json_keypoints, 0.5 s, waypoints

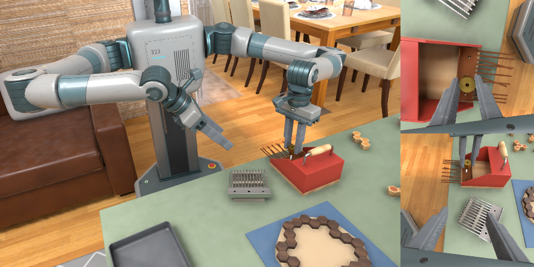R 590 47 174, 1 64 -76, 100 -1 0, 71. L 576 295 63, 0 0 -100, -93 -37 0, 29. Camera 1260 -182 653, -81 20 -55, 28 96 -7
{"right": {"points": [589.6, -30.1, 266.1, 544.6, 47.7, 174.4, 636.0, 46.7, 174.2]}, "left": {"points": [576.1, 294.9, 183.3, 553.0, 285.5, 63.4, 598.8, 303.7, 63.3]}}

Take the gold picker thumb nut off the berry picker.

{"right": {"points": [589.5, -26.7, 264.7, 544.5, 51.0, 173.0, 635.9, 50.0, 172.8]}, "left": {"points": [574.9, 295.2, 188.3, 555.0, 286.9, 68.3, 595.3, 302.6, 68.3]}}
